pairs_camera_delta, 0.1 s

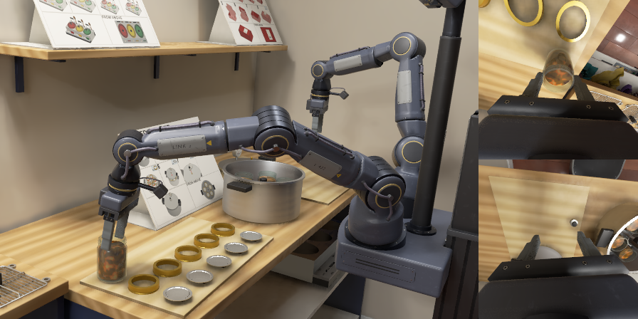R 284 -103 1975, -7 97 25, -33 22 -92, 76. L -289 182 1235, -23 93 28, -21 23 -95, 61. Base. Camera 613, 7 -97 -25

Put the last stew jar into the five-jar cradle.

R: position x=+0 y=+0 z=+0 | L: position x=+0 y=-4 z=-1 rotation rx=-0.1 ry=+0.1 rz=+0.1 grip=-13 | base forward=+0 left=+0 turn_left=+0.0
